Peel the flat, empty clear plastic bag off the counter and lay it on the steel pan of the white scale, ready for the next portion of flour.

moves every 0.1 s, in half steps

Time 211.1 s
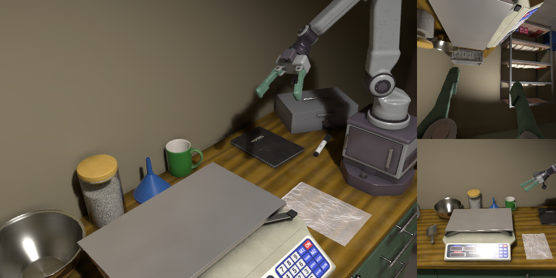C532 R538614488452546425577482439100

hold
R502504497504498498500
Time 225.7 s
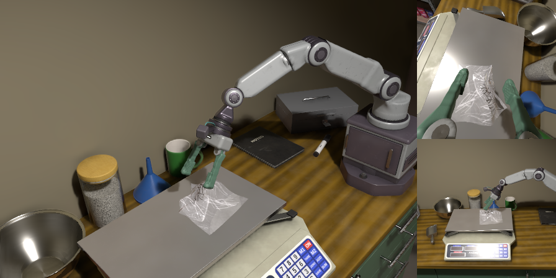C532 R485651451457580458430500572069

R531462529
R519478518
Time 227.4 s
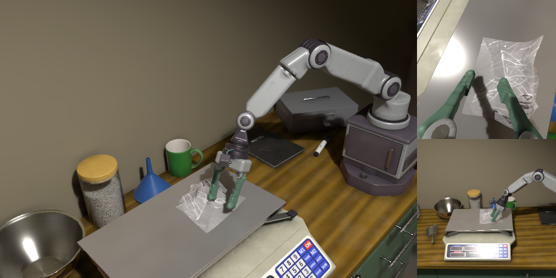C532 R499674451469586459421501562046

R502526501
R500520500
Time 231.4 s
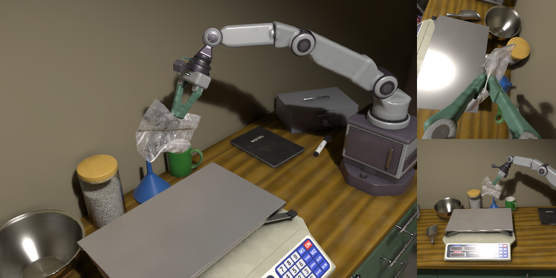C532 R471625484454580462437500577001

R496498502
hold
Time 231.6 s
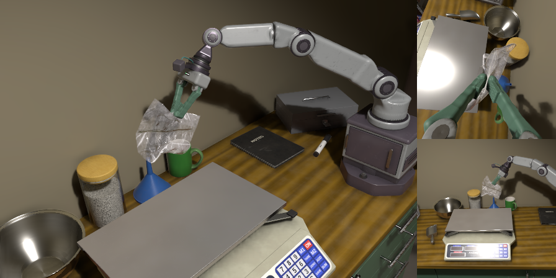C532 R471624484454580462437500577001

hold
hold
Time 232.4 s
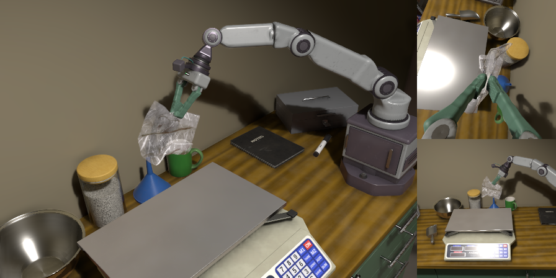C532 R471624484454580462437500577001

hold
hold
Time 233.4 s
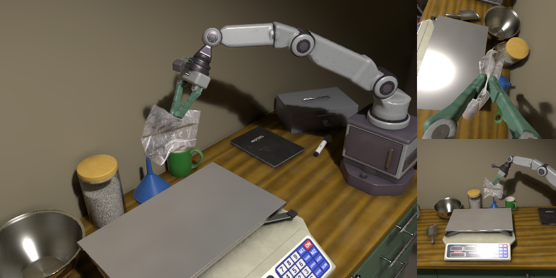C532 R471624484454580462437500577002

hold
hold
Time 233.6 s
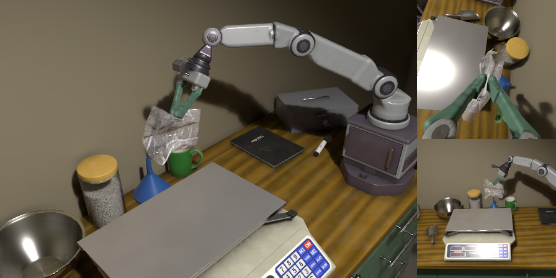C532 R471624484454580462437500577002

hold
hold
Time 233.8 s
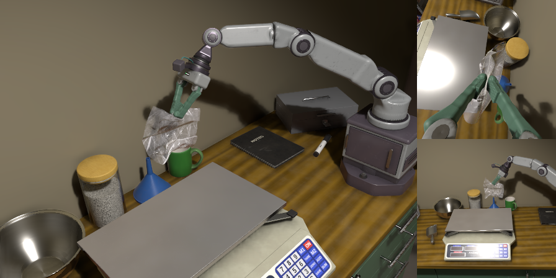C532 R471624484454580462437500577002

hold
hold
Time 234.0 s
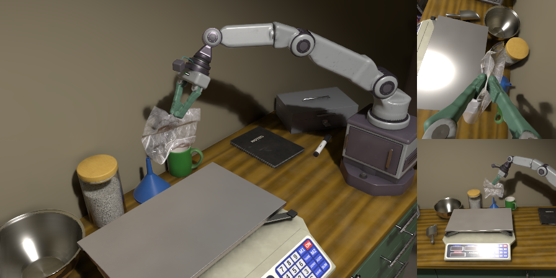C532 R471624484454580462437500577001

hold
hold
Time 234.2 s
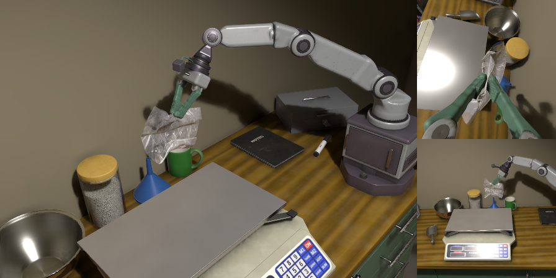C532 R471624484454580462437500577001

hold
hold
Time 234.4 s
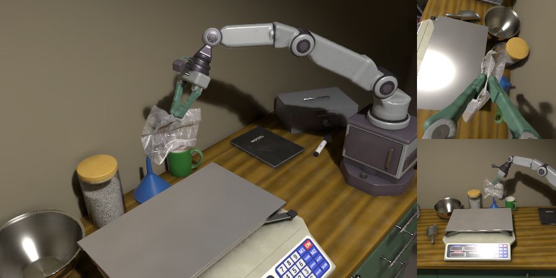C532 R471624484454580462437500577001

hold
hold
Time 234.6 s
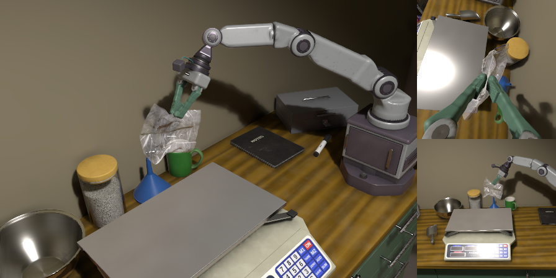C532 R471624484454580462437500577001

hold
hold
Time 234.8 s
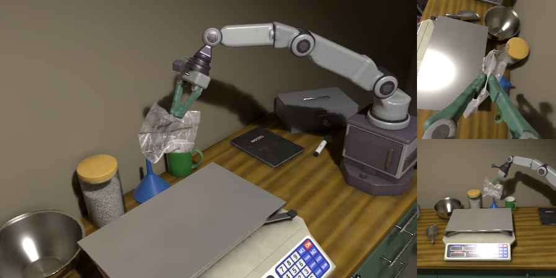C532 R471624484454580462437500577001

hold
hold
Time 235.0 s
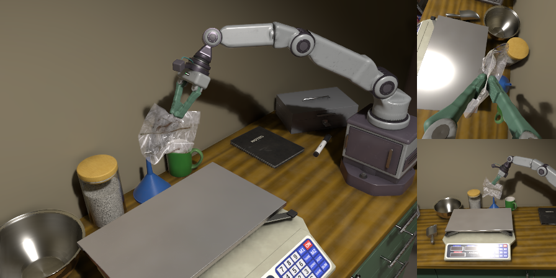C532 R471624484454580462437500577001

hold
hold
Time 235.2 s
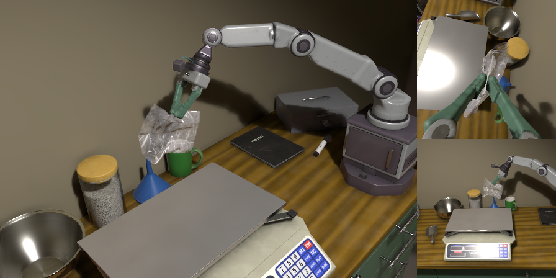C532 R471624484454580462437500577001

hold
hold
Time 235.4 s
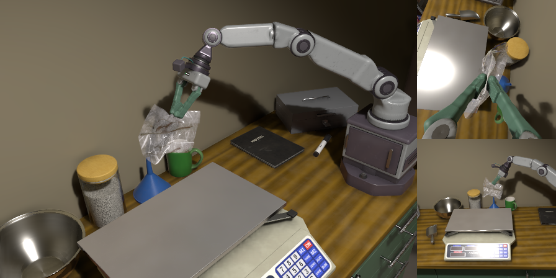C532 R471624484454580462437500577001

hold
hold
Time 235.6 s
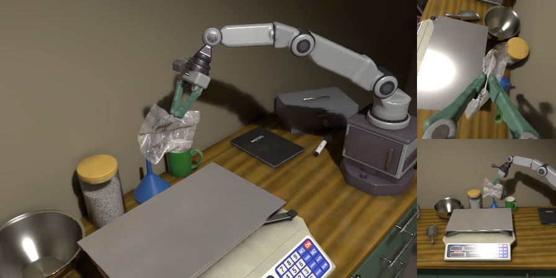C532 R471624484454580462437500577001

hold
hold
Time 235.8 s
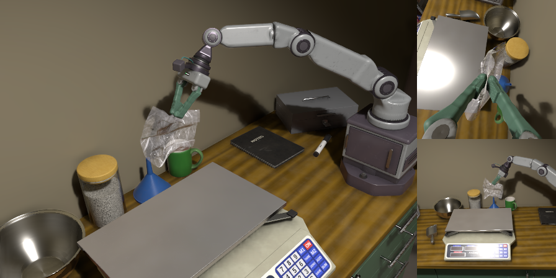C532 R471624484454580462437500577001

hold
hold
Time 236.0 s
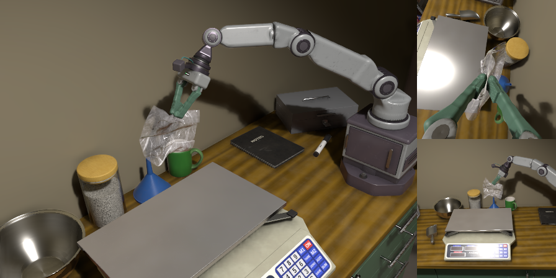C532 R471624484454580462437500577001

hold
hold
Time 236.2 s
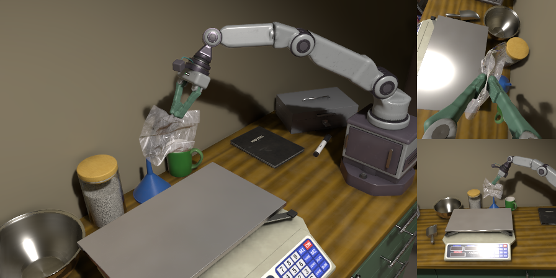C532 R471624484454580462437500577001

hold
hold
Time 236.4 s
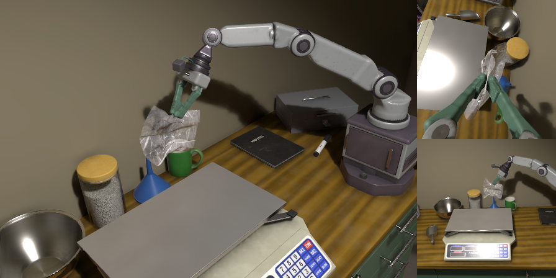C532 R471624484454580462437500577001

hold
hold
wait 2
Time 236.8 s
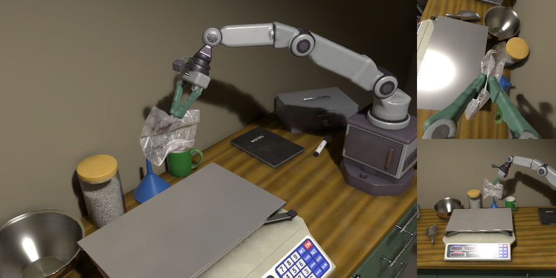C532 R471624484454580462437500577001

hold
hold
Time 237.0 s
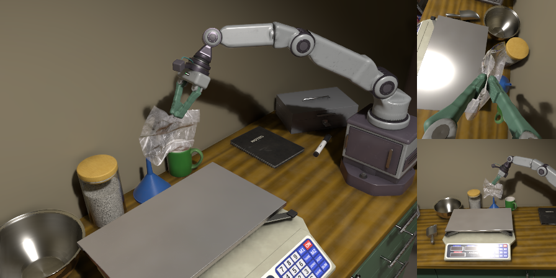C532 R471624484454580462437500577001

hold
hold
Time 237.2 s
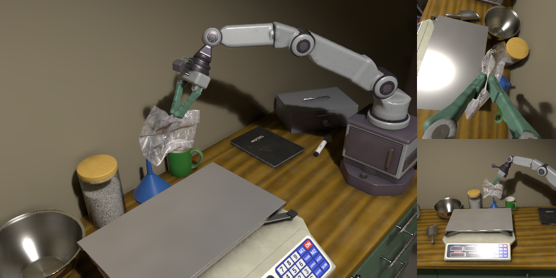C532 R471624484454580462437500577001

hold
hold
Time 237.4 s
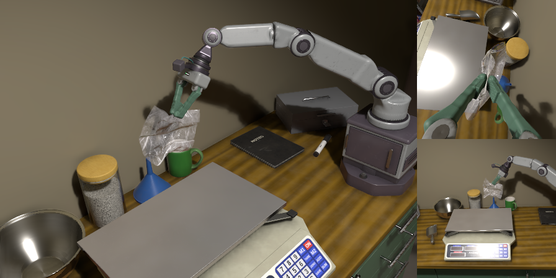C532 R471624484454580462437500577001

hold
hold
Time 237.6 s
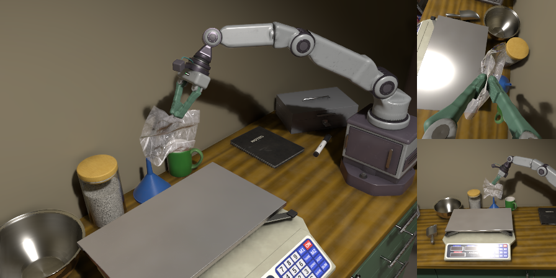C532 R471624484454580462437500577001

hold
hold
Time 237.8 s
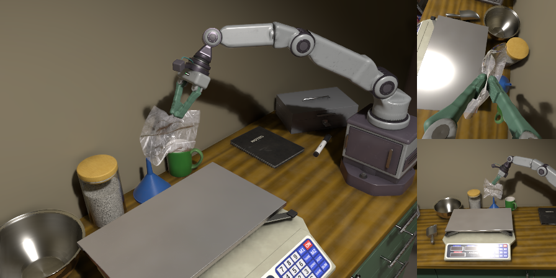C532 R471624484454580462437500577001

hold
hold
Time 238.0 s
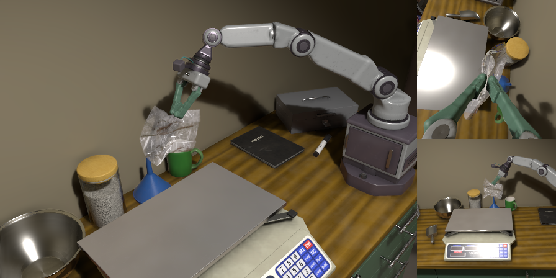C532 R471624484454580462437500577001

hold
hold
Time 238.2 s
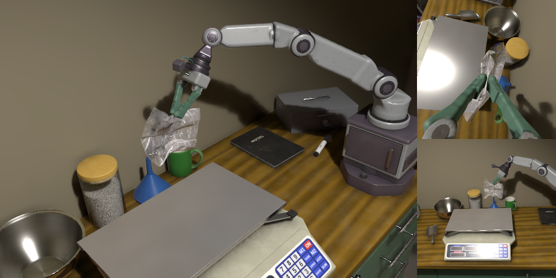C532 R471624484454580462437500577001

hold
hold
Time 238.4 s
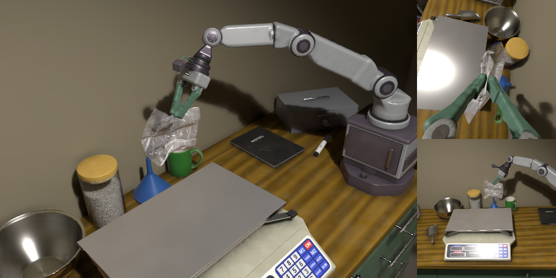C532 R471624484454580462437500577001

hold
hold
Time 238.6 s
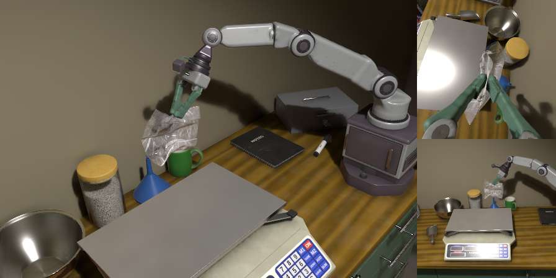C532 R471624484454580462437500577001

hold
hold
